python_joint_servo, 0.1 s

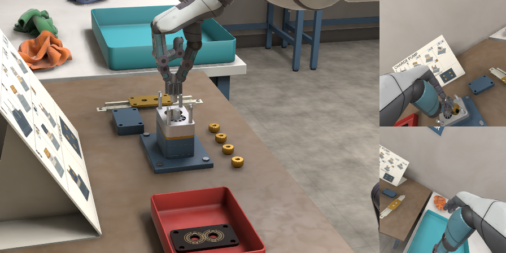R joints 29 106 -4 127 84 -58 42, 545 -429 444, 0 0 -100, 100 0 0, 119, tips 21 -14 152, 30 130 154, 6 130 155. L joints 91 48 -90 114 37 -75 84, 708 149 174, 5 -1 -100, -99 -16 -5, 0, tips 21 -42 153, 24 -70 155, 9 -56 78. Torso joints 524. Camera 837 1342 585, -12 -91 -40, -99 13 1
right.servo_j([0.505, 1.851, -0.063, 2.217, 1.474, -1.016, 0.728])
right.gripper.move(0.119)
right.move_thumb(0.021, -0.014, 0.152)
right.move_index(0.030, 0.130, 0.154)
right.move_middle(0.006, 0.130, 0.155)
left.servo_j([1.592, 0.838, -1.572, 1.988, 0.639, -1.314, 1.463])
left.gripper.move(0.000)
left.move_thumb(0.021, -0.042, 0.153)
left.move_index(0.024, -0.070, 0.155)
left.move_middle(0.009, -0.056, 0.078)
torso.move(0.524)

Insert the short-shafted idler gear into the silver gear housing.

left.servo_j([1.579, 0.834, -1.574, 1.989, 0.608, -1.321, 1.490])
left.move_thumb(0.023, -0.055, 0.149)
left.move_index(0.026, -0.058, 0.151)
